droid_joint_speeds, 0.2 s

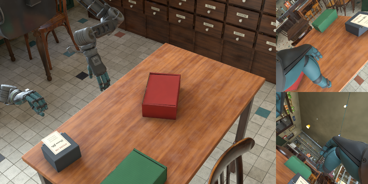R joints -47 45 -8 130 77 43 -59, 391 -293 988, 89 -8 -45, 46 11 88, 32, tips 15 23 124, 21 70 125, 5 70 125, -12 70 122. L joints 42 24 -64 116 26 -93 54, 431 -3 959, -15 5 -99, -95 28 16, 82, tips 15 2 124, 20 -96 125, 4 -95 125, -13 -95 121. Torso joints 426. Base. Camera 1324 -848 1914, -47 60 -65, 81 58 -5

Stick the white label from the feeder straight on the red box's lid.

[-0.04, -0.08, -0.14, 0.04, 0.70, 0.27, -0.34, 0.66, 0.000, 0.000, 0.000, 0.000, 0.000, 0.000, 0.000, 0.000, 0.000, 0.000, 0.000, 0.000, 0.01, 0.00, 0.01, 0.01, 0.01, -0.01, 0.00, 0.15, 0.000, 0.000, 0.000, 0.000, 0.000, 0.000, 0.000, 0.000, 0.000, 0.000, 0.000, 0.000, -0.006, 0.000, 0.000, 0.00]
